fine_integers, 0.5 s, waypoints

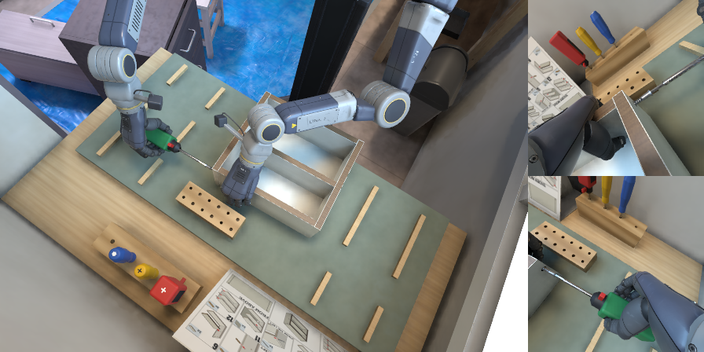R 586 -194 115, -41 25 -88, 91 2 -41, 36, tips 14 19 125, 20 70 126, 4 70 125, -12 70 122, -28 69 109. L 591 30 64, -4 1 -100, -100 1 4, 10, tips 15 -30 124, 17 -55 124, 5 -55 125, -12 -56 121, -28 -55 109. Base. Camera 798 170 840, -34 -12 -93, -49 87 7
58570,-19373,11515,-19088,-18475,1703,3623,1446,1913,12475,1993,7036,12553,406,7035,12521,-1220,7012,12181,-2790,6851,10914,59117,3004,6391,21925,-22136,-523,1005,1530,-2980,12359,1717,-5461,12449,507,-5508,12468,-1226,-5564,12098,-2825,-5458,10919,0,0,0

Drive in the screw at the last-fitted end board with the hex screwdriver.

58595,-18914,11628,-18967,-18500,1768,2093,1688,5135,11469,2050,5453,12200,477,5858,12064,-1212,6659,12066,-2698,6769,10874,58941,3011,5976,21950,-21934,-664,0,1960,-6076,11060,1974,-3641,11594,509,-4421,11887,-1157,-5269,11933,-2725,-5158,10819,8,-7,-1
